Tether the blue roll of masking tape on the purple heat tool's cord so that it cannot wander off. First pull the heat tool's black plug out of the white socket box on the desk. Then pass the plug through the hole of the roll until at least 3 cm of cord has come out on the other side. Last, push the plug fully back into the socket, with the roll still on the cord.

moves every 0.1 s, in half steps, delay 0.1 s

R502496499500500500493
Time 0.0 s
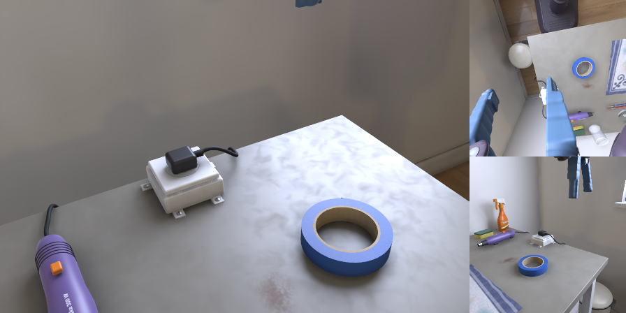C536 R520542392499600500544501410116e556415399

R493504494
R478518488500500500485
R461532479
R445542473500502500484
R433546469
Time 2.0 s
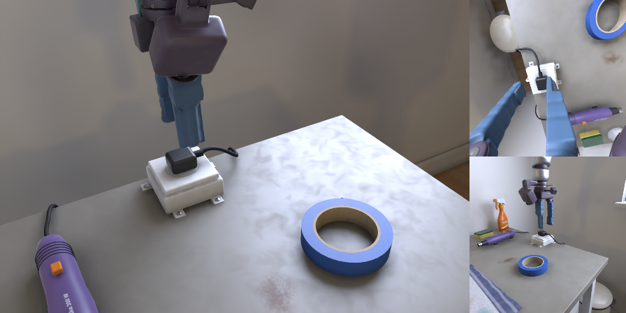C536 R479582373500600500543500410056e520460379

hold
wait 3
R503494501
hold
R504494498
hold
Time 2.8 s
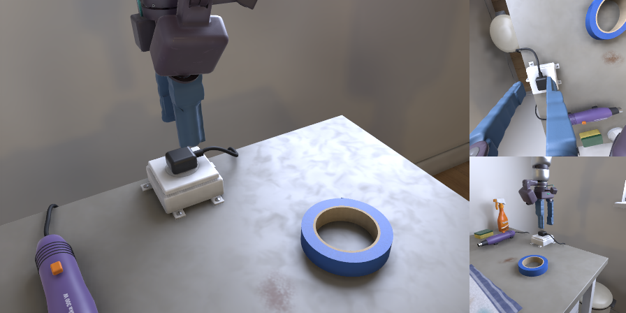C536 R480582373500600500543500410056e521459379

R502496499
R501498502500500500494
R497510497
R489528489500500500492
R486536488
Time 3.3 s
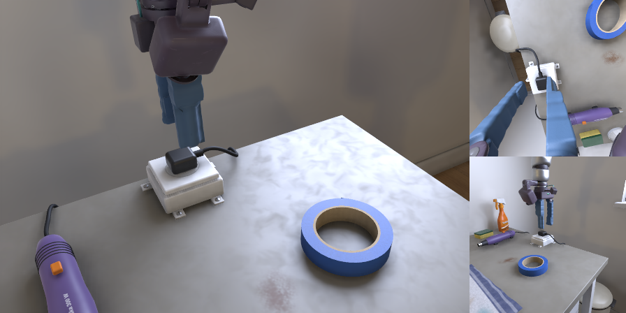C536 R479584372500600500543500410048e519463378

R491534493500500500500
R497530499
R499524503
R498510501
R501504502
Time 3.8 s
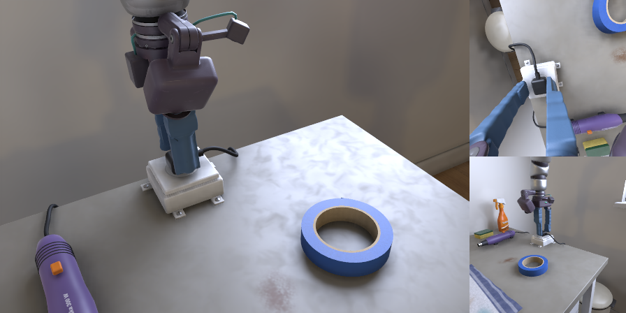C536 R477593371501600500543500410048e517471377

R503500501501500502460
R503498501500500500460
R503498501500500500460
R501496502500500500462
hold
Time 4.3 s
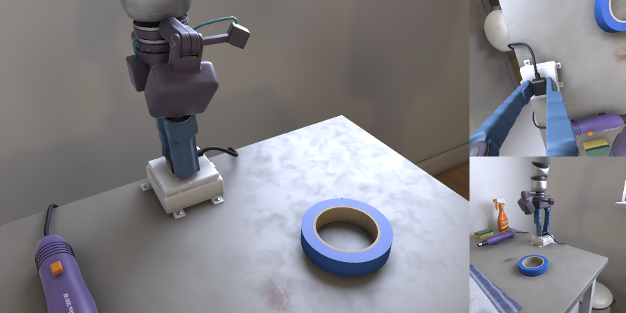C536 R477593371500600500543500410035e517471377

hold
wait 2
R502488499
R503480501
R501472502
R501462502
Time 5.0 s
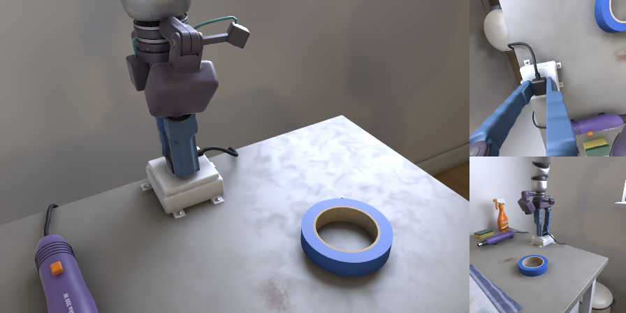C536 R477593372501600499543498410035e517471378

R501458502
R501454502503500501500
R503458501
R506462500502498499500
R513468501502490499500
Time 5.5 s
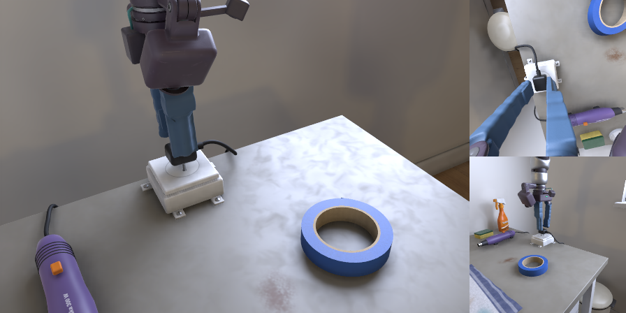C536 R477583372501600500544499410036e519462378

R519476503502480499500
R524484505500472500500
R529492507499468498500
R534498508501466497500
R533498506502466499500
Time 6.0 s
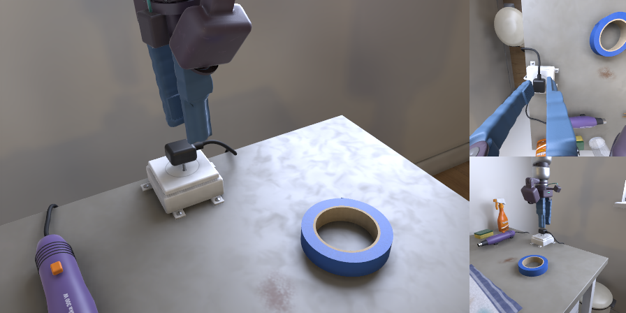C536 R484580373501600501566500425021e522457380

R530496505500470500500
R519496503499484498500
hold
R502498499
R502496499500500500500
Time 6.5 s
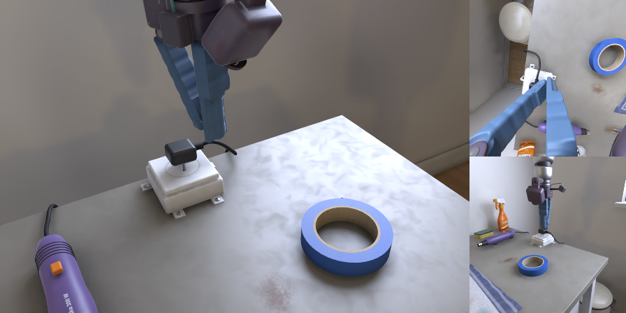C536 R487580374501600501576500434000e524455380

hold
R502496499501500502513
R495496498501510502500
R485498495500522500524
R478500494498526501500
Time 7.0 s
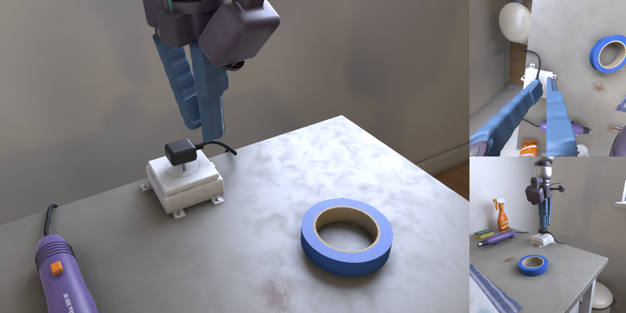C536 R486580374501600501570500429023e523456380

R477498492498526501516
R479498491500528500500
R477500492501528502516
R482500494501522502500
R487498495498518501500
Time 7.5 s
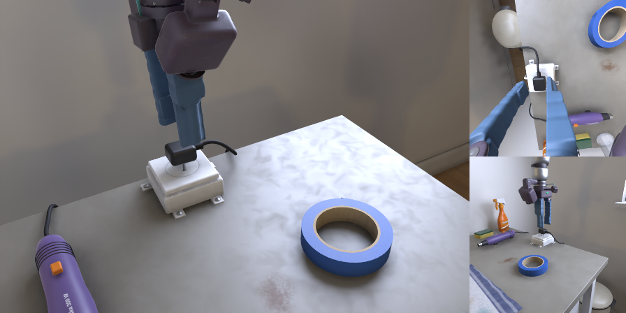C536 R479581372501600501551500414052e520460378

R490496496498514501500
R492496497501510502500
R495496498501506502500
hold
hold
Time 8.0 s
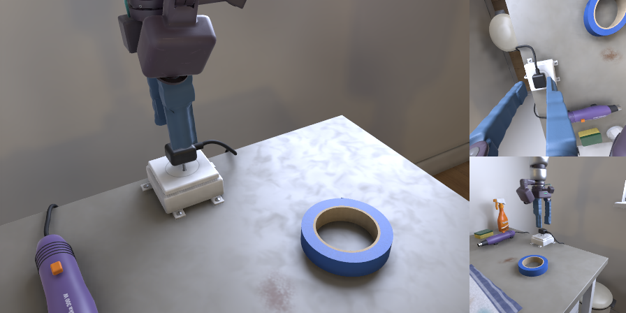C536 R477581371501600500543500410052e519461378

hold
R501512502499500503496
R501528502498500505500
R501532502
R501528502
R501522502501500502500
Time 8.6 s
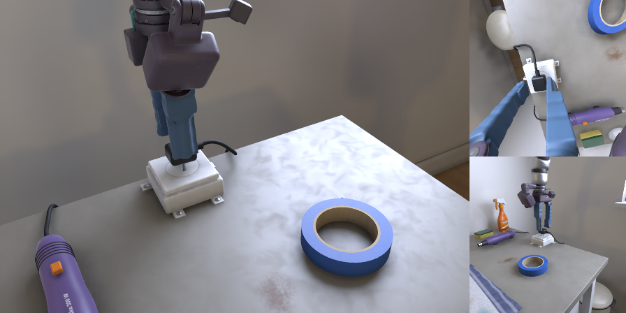C536 R477587371499600499543500410048e518466378

R501514502
R501506502
hold
hold
R501498502500500500460
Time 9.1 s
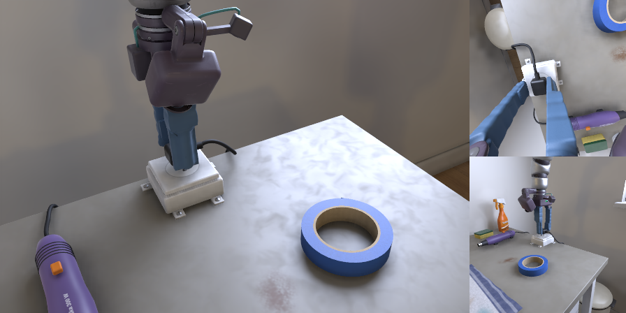C536 R476590372498600499543500410048e518468378

R501498502500500500460
R501498502500500500460
R503498501500500500462
hold
hold
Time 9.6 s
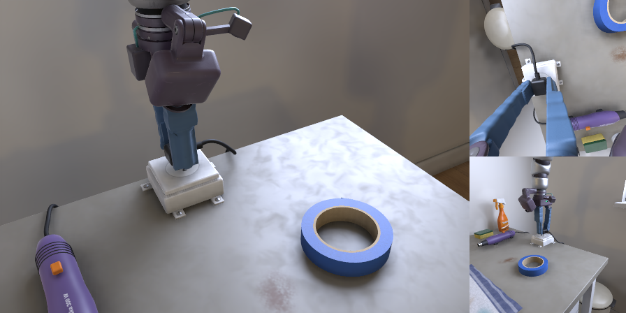C536 R476590372498600499543500410035e518468379

hold
hold
R503488501
R503480501
R503474501
R502472499
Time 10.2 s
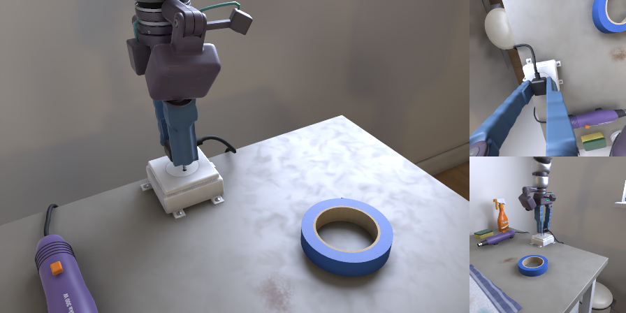C536 R476588372498600499543500410035e519465379

R506464500
R513458501502494499500
R521468504502482499500
R528484504502470499500
R530494505502466499500
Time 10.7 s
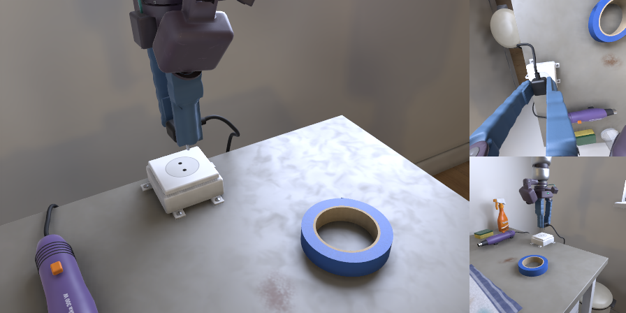C536 R480581373498600500555501416035e522457380

R531494507502466499500
R535496507502466499500
R535496505502466499500
R535498505502464499500
R538500508502466499500
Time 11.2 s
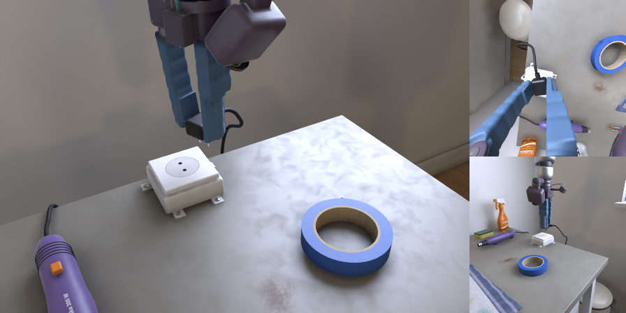C536 R489581374497600501579502439035e526453381

R534498508502466499500
R533496506502466499500
R535498505502466499500
R535498507502466499500
R535498507502466499500
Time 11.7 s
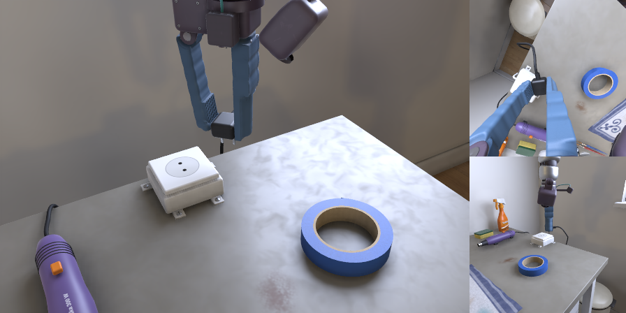C536 R498581376497600502595504469035e529450382

R535498507502466499500
R533498506502466499500
R533498506502466499500
R535498505502464499500
R533496506502466499500
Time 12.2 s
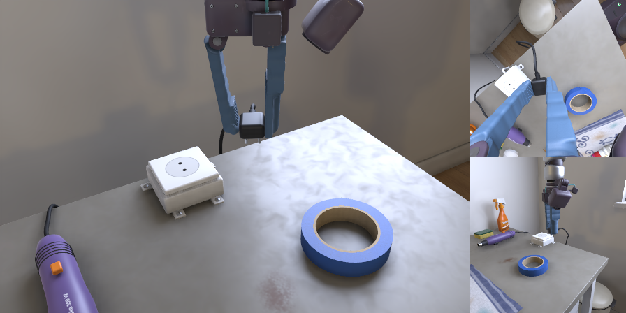C536 R507582378496600502600504502035e533448384

R534498508502466499500
R535502507502466499500
R530504505502466499500
R526506504502466499500
R526508504500464500500
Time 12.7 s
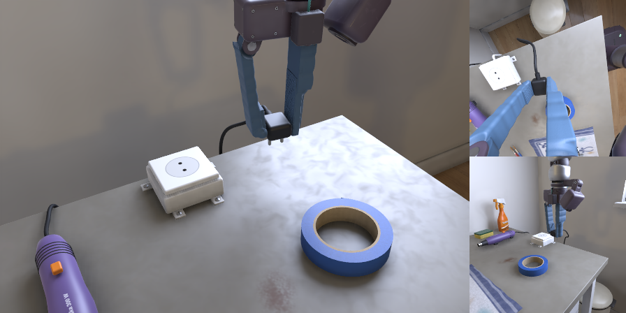C536 R515583379495600503594503535035e536448384

R524512505500468500500
R522524506500480500500
R519536505501492502500
R514538503
R509532501
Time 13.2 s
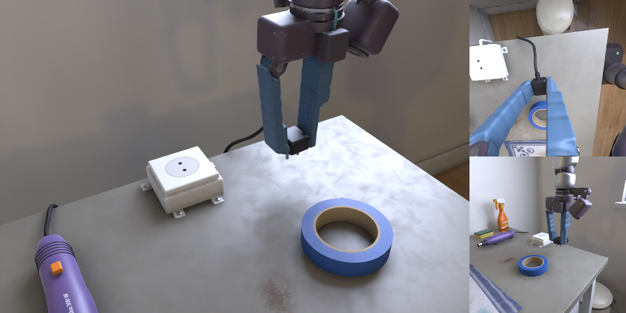C536 R520592380495600502587504550035e536454383

R504522500500500500500
R503510501
R503504501
hold
hold
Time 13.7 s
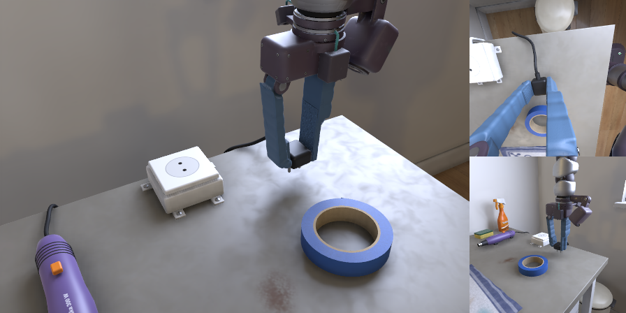C536 R521596381495600502587503550035e534458382

hold
hold
hold
hold
hold
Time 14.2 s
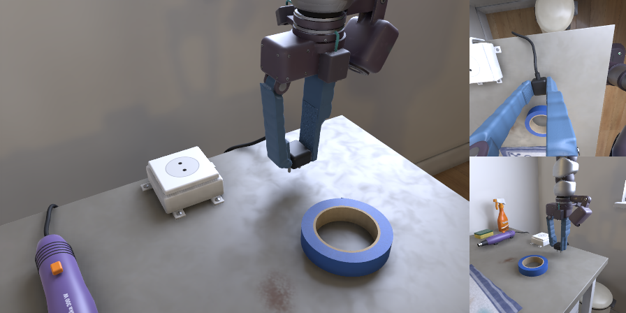C536 R521596381495600502587503550035e534458382

hold
hold
hold
hold
hold
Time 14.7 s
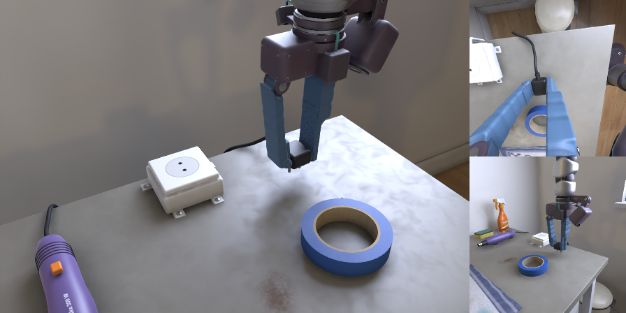C536 R521596381495600502587503550035e534458382

hold
hold
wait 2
R502504499499498503500
R502510499499496503500
R502512499498496501500
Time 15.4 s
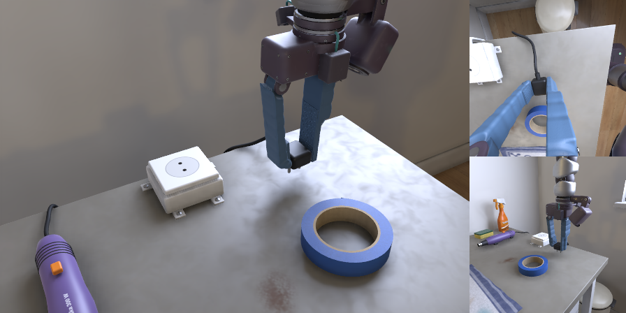C536 R521597381494600502586504551035e534460382

R500510500498498501500
R500506500499498503500
R502500499499498503510
R503498501500500500509
R503498501
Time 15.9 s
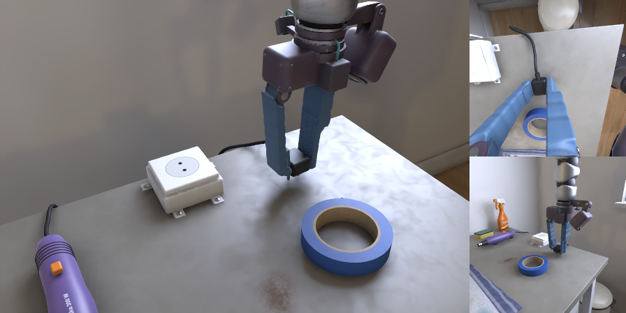C536 R520599380493600501585506552043e534462382

hold
hold
hold
R505482502
R509464501498500501497
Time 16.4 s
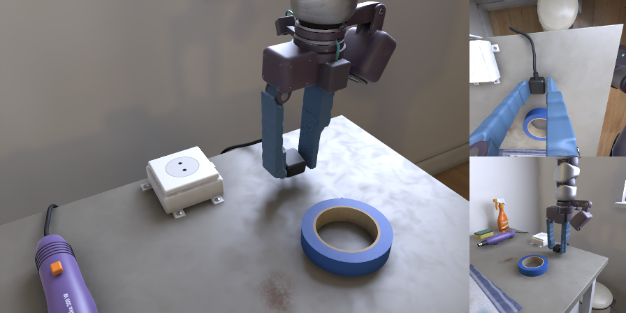C536 R520599381493600501585505552044e534460382

R512450488498502501500
R516444470498504501496
R520458438496508502500
R529480414494514502495
R533490402495516504500
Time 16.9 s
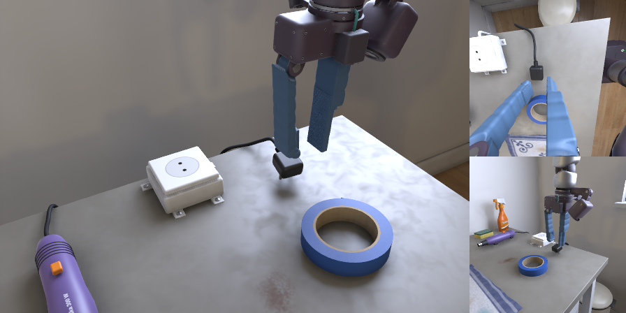C536 R525588371491600499588508547034e542450372

R534492406493514505496
R532498411493514503500
R526508422493512503500
R516518450494508502500
R510524478
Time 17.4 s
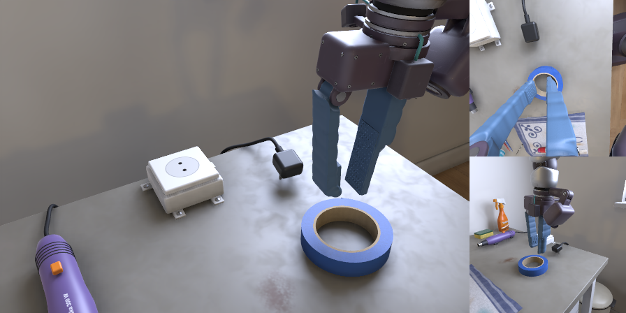C536 R532589348486599497592514535028e551452351

R504520494
R504512498
R502504499
R502500499
hold
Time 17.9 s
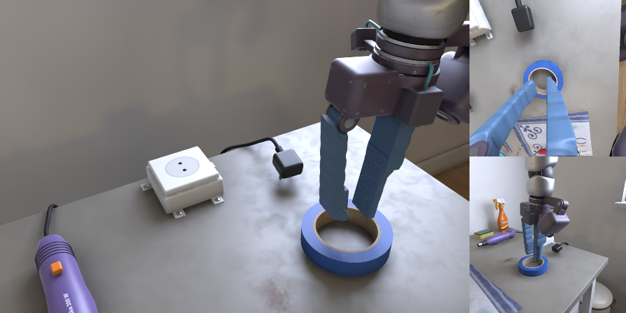C536 R533593346487599496593514534028e550456350

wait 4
R501498502
hold
hold
hold
R502512499497500499500
R503526497
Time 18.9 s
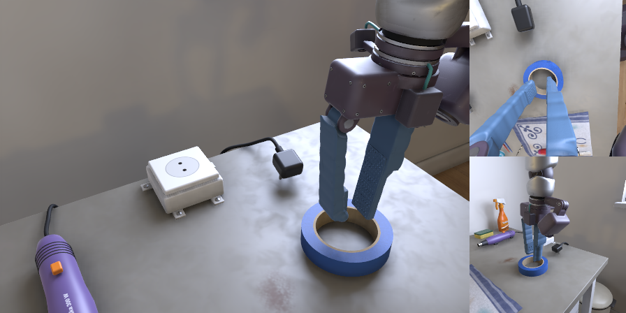C536 R533594346487599495593514535028e549457350

R501528497
R502522499
R501518502
R501514502
R501506502
